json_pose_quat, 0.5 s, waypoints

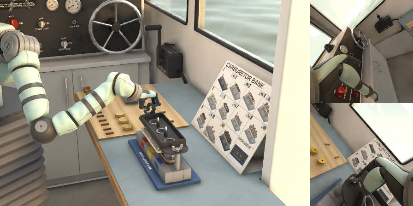R 319 -583 133, 27 -10 -96, 90 -32 29, 0, tips 18 37 68, 14 42 105, 5 36 63. L 441 370 382, 0 0 -100, -100 0 0, 81, tips 13 10 103, 18 -89 104, 3 -89 105. Base. Camera -817 -1516 786, 72 58 -39, 63 -78 0
{"right": {"position": [0.319, -0.583, 0.133], "rotation": [0.122, 0.808, 0.570, 0.084], "gripper": 0.000, "thumb": [0.018, 0.037, 0.068], "index": [0.014, 0.042, 0.105], "middle": [0.005, 0.036, 0.063]}, "left": {"position": [0.441, 0.370, 0.382], "rotation": [0.001, -0.707, 0.707, 0.000], "gripper": 0.081, "thumb": [0.013, 0.010, 0.103], "index": [0.018, -0.089, 0.104], "middle": [0.003, -0.089, 0.105]}, "base": [0.000, 0.000, 0.000]}

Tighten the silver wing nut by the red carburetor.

{"right": {"position": [0.292, -0.563, 0.132], "rotation": [0.123, 0.811, 0.566, 0.086], "thumb": [0.019, 0.037, 0.068], "index": [0.015, 0.038, 0.104]}, "left": {"position": [0.440, 0.369, 0.383], "rotation": [0.000, -0.707, 0.707, 0.000]}}
